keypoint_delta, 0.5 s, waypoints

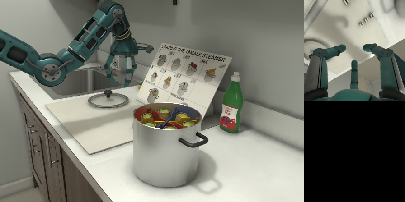R -101 269 935, -6 100 -6, -56 -8 -83, 52, tips 0 -34 152, 30 17 153, -30 17 153. Camera 449, 1 35 94, 100 -2 0

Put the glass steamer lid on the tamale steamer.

R422544681494497514523505508t500500500i500500500m500500500
